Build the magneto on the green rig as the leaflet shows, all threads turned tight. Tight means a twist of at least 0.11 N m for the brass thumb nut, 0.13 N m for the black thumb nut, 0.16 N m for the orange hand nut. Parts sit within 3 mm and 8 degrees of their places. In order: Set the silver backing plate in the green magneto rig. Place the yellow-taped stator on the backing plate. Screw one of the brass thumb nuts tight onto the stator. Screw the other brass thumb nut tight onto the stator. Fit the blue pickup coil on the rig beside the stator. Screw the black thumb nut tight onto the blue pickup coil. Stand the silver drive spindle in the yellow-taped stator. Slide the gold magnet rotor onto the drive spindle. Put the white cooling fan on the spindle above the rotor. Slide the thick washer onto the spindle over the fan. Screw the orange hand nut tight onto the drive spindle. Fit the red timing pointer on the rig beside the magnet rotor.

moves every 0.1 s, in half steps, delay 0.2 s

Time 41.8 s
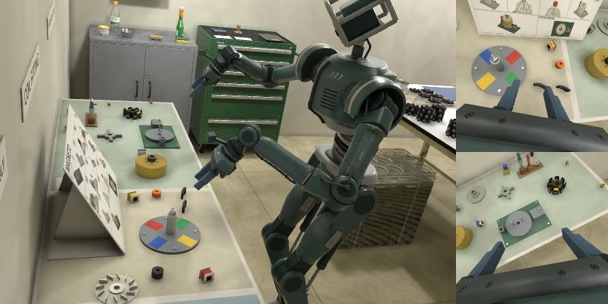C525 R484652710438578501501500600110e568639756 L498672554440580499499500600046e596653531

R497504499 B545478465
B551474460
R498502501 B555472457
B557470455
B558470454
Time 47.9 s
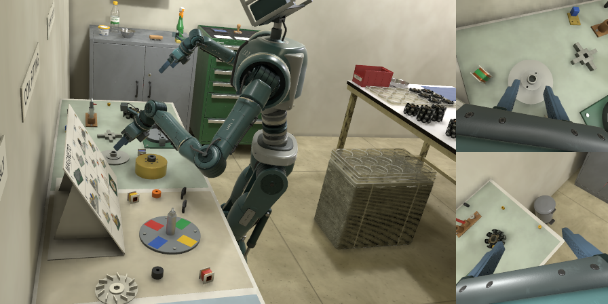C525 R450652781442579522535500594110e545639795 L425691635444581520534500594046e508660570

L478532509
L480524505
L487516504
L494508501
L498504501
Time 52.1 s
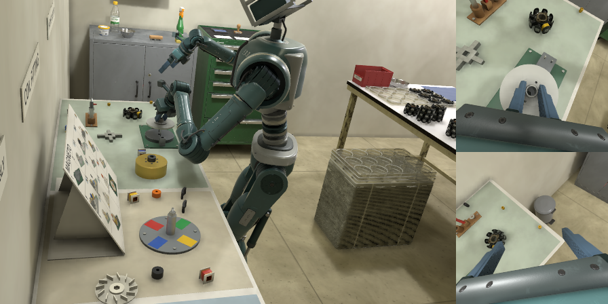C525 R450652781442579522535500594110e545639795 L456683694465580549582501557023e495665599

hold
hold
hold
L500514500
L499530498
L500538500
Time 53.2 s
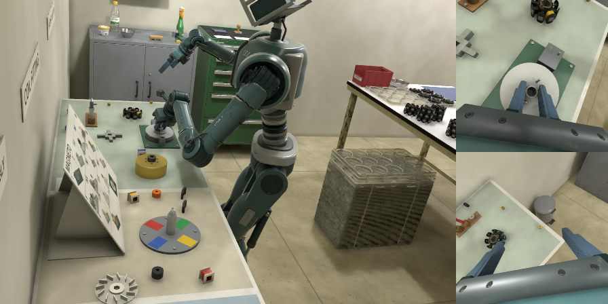C525 R450652781442579522535500594110e545639795 L456692694465580549582501557023e499667597

hold
hold
L500502500500498500513
hold
L500500500
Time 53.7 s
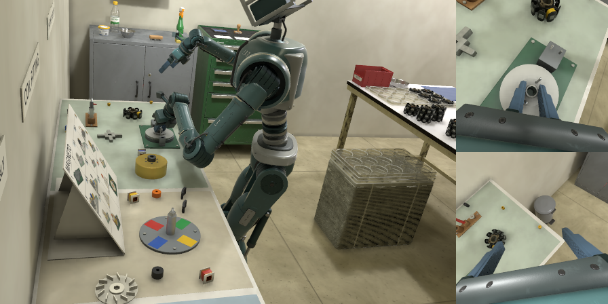C525 R450652781442579522535500594110e545639795 L456694694465580549582501557023e499667597

hold
R498502496500502500500 L500496500
R490510485500508500500 L503480496
R482522467500516500500 L505462491
R469534446500526500500 L505452482
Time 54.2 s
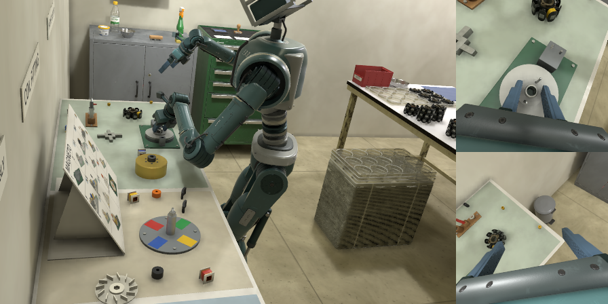C525 R449653780442579522536500593110e543640794 L456693693465580548582501558036e499667597

R460544426499534498500e413532453 L501448470502494499500
R455550415499538498500e403510456 L488450439500482500500
R454552413502540499500e400494453 L475454408500472500500
R454554413500540500500e400488444 L469456390501468502500
R455554411500540500500e402482436 L468458387501466502500
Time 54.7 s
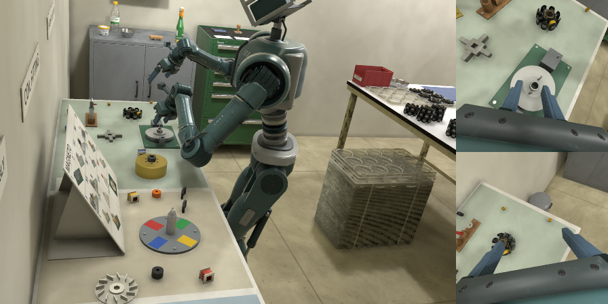C525 R440664763452579537561500579110e521646782 L455680683461580545576501565036e498664589

R456554413499540498500e403476427 L468458387500466500500
R457554416499538498500e410472419 L468458387500464500500
R462554430500534500500e427474422 L468458387500464500500e520476444
R467550449498526501500e448480434 L468458389500466500500e521474448
R475542481498514501500e472484465 L469456386500466500500
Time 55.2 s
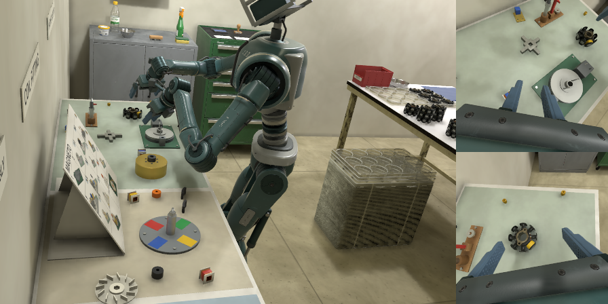C525 R428678740469580552585499552110e497640762 L446668652448579531552500586036e503658572

R485534505498506501500e488486493 L469456386500464500500
R494520510 L470458388500464500500
L470458388498464501500
L469456386499464503500
L469458386499466503500
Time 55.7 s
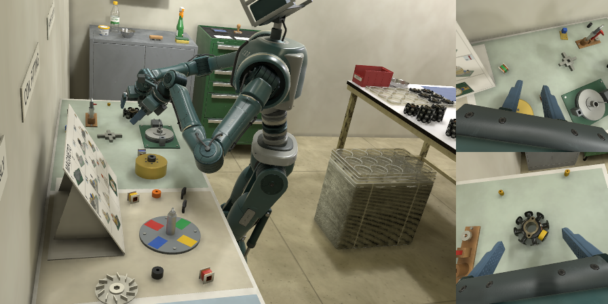C525 R423687737474580554590500543110e493637757 L438657621440579513521500598036e508649558

L472462396500468500500
L475464408500472500500
L480472427500478500500
L488480448498484501500
L493490472
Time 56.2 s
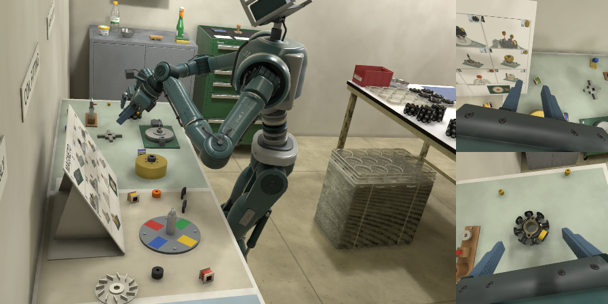C525 R423687737474580554590500543110e493637757 L431646594438579496493500600036e512640550

L497496490500496500500
hold
hold
R494516514e500492504
R485534529e499488507
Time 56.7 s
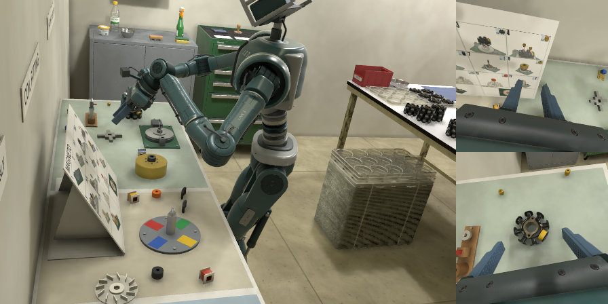C525 R423687737474580554590500543110e493637757 L430644588439579492487500599036e512639549

R482544537e497484508
R483544535e497492504
R486536527
R491526518500498500500
R495514509
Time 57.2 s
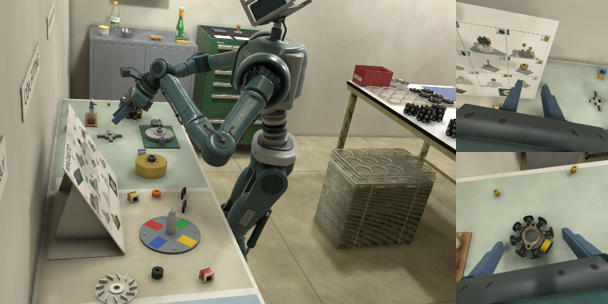C525 R419696744474580554590500543110e492635758 L430645588439579492487500599036e512639549

hold
hold
hold
hold
R502500499500500500460
R500500500500500500460
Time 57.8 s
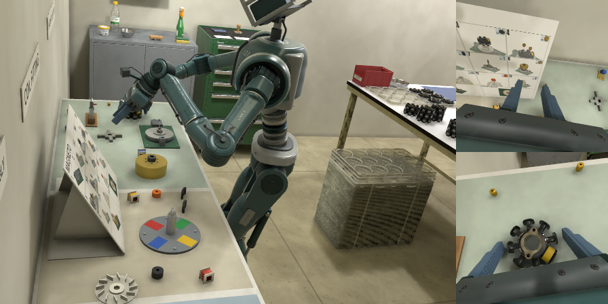C525 R419699746473580554590500544110e492636758 L430644588439579492487500599036e512639549

R500500500500500500460
R500500500500500500460
R500500500500500500460
R500500500500500500490
R500496500500500500490
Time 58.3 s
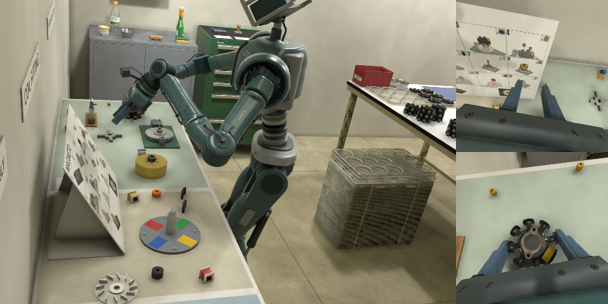C525 R419699746473580554590500544086e492636758 L430644588439579492487500599036e512639549

R502478499500498500490
R504458494500494500500
R513444472500472500500
R526442448500448500500
R536446436502434499500
R539450433500430500500
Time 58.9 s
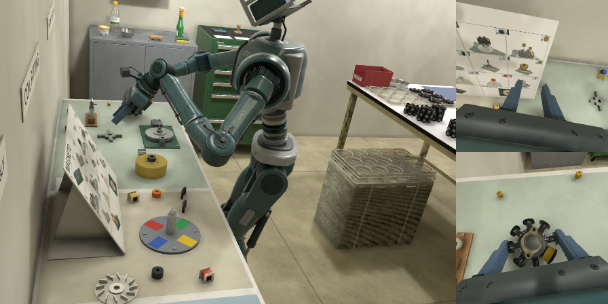C525 R421690741466580549582500557086e495631765 L430645588439579492487500599036e512639549

R538462431500430500500 L500500500
R539472430500430500500
R539480430500430500500e522480532
R541488429499430498500e520480528
R543494428499430498500e518484524
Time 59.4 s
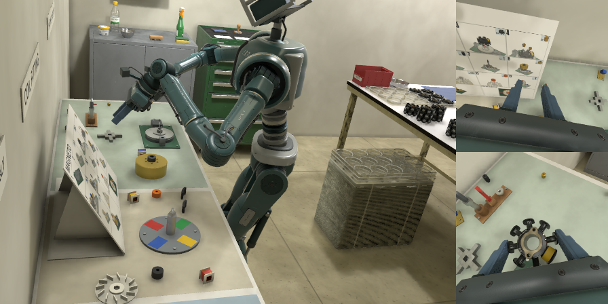C525 R431680723443580519532500595086e502626777 L430645588439579492487500599036e512639549

R545494427500430500500e517488521
R546494429500432500500e511486514
R548496430500430500500e508482512
R548494430498430501500
R551494431500430500500
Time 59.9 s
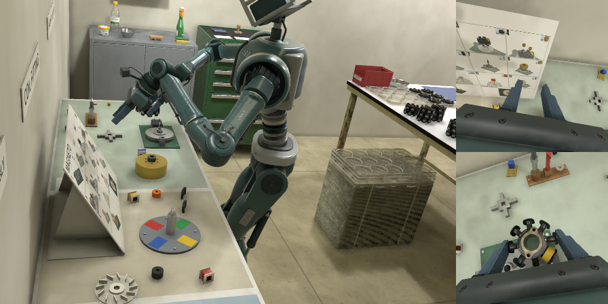C525 R443678704443580481468499595086e505622782 L430644589439579492487500599036e512639549

R551494431500430500500
R551494431499430498500
R553492435499432498500e476474483
R553490435500430500500e468468475
R554488436500430500500
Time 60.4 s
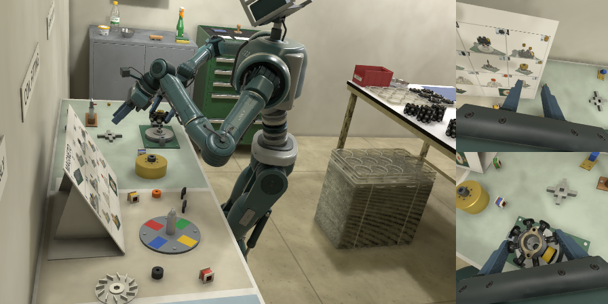C525 R457677686466580450417500556086e502617780 L430644589439579492487500599036e512639550

R555488438500430500500
R554486441498432501500
R551484444498434501500
R543486455500446500500
R534490468500460500500
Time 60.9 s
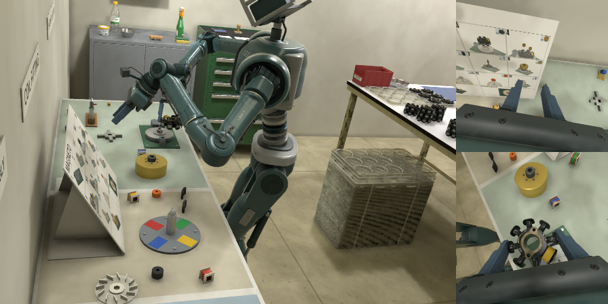C525 R471674669502580440400500496086e493615770 L430644589439579492487500599036e512639550

R516492483498478501500
R506496495
hold
hold
hold
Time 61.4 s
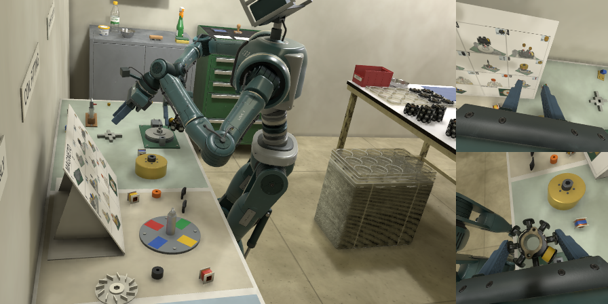C525 R477672663517580442404499471086e490616765 L430644589439579492487500599036e512639550

B500498502
B502493506
B505488511
B507483515
B508479519
B509475523
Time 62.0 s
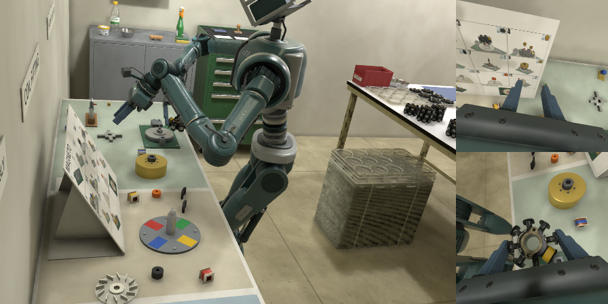C525 R476672665518580442405499469086e486616768 L431644589439579491484500599036e514639553

B511472526
B513468529
B514466531
B514465532
B514464533
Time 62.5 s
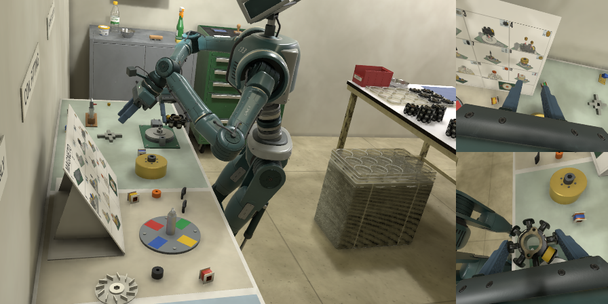C525 R472672672523580444408499461086e472616776 L435645592440579485475500597036e521639565

B515463534
B515463534
B514464533
B513465532
R500498500 B513468530
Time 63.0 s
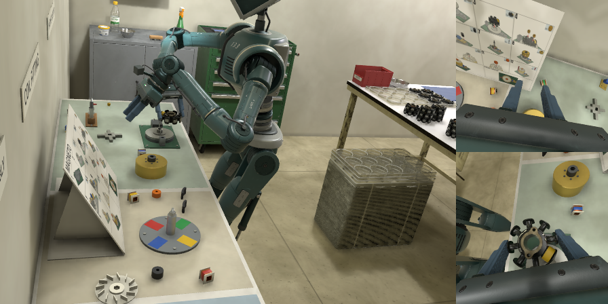C525 R466672681530580448414499449086e453616784 L439644597443579478463500593036e528639581

B512471527
B511474524
B509477521
B507481517
B505486512
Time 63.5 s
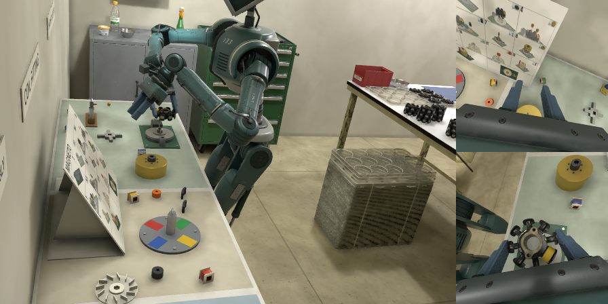C525 R460672687536580451419499441086e437616789 L442645602445579472454500589036e532639594

B503491508
hold
hold
hold
hold
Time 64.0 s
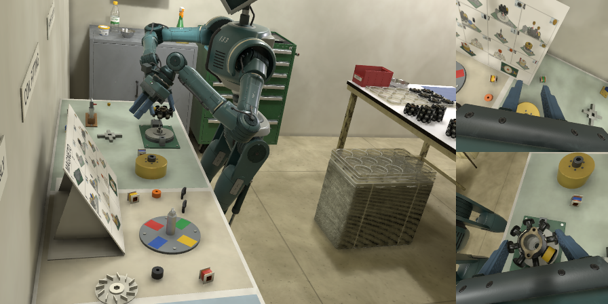C525 R458672690537580452422499438086e433616790 L443644603446579470451500587036e533639597

hold
R496510502
R494522501500502500500
R494526501
R496520500
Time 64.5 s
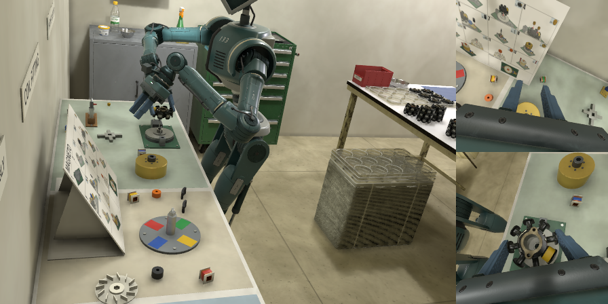C525 R458674690537580452421499438086e433617790 L443644603446579470451500587036e533639597

R498512501
hold
hold
hold
R500504500499502498500
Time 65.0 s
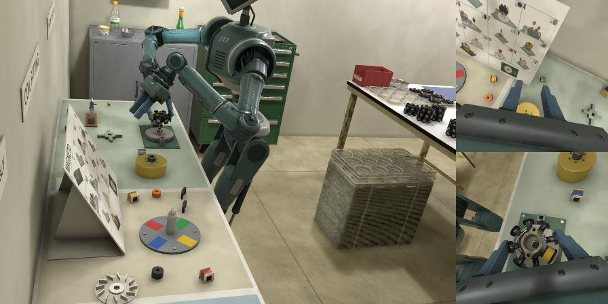C525 R457678690537580452421499439086e433619790 L443644603446579470451500587036e533639597

R499512503
R499514503
R500510500
R500504500
hold
hold
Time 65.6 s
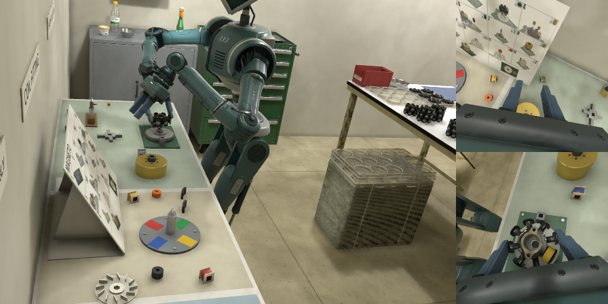C525 R457681690537579451420500440086e434621790 L443645603446579470451500587036e533639597

R501506502
R501512502
R500514500
R500510500
R500506500
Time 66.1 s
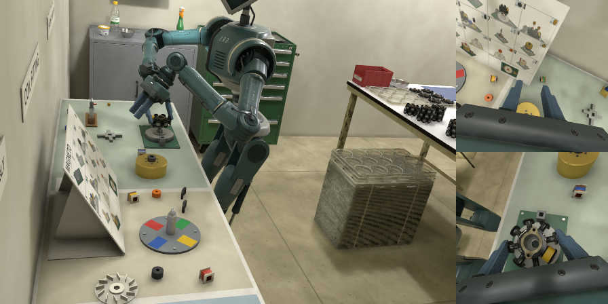C525 R457683690537579451420500439086e434622790 L443645603446579470451500587036e533639597

hold
hold
hold
R500510500
R500522500
R500528500
